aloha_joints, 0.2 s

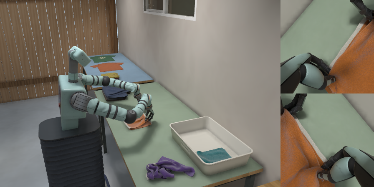R joints 68 29 -52 74 84 -94 69, 569 -68 31, -37 1 -93, 91 19 -37, 0, tips 15 29 106, 18 44 106, 3 38 104. L joints 71 39 -63 77 90 -85 66, 572 118 31, -37 0 -93, -91 19 37, 0, tips 16 -35 103, 17 -53 104, 3 -42 107. Torso joints 226. Base. Camera -59 -1574 939, 33 86 -38, 93 -37 -3
[1.246, 0.687, -1.099, 1.343, 1.577, -1.485, 1.155, 0.00, 0.016, -0.035, 0.103, 0.017, -0.053, 0.104, 0.003, -0.042, 0.107, 1.179, 0.511, -0.915, 1.289, 1.470, -1.647, 1.212, 0.00, 0.015, 0.029, 0.106, 0.018, 0.044, 0.106, 0.003, 0.038, 0.104, 0.226, 0.000, 0.000, 0.000]

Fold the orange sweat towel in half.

[1.247, 0.688, -1.099, 1.344, 1.576, -1.485, 1.157, 0.00, 0.017, -0.060, 0.090, 0.017, -0.041, 0.100, 0.004, -0.027, 0.098, 1.177, 0.512, -0.915, 1.291, 1.469, -1.646, 1.212, 0.00, 0.017, 0.064, 0.087, 0.015, 0.019, 0.093, 0.004, 0.031, 0.099, 0.226, 0.000, 0.000, 0.000]
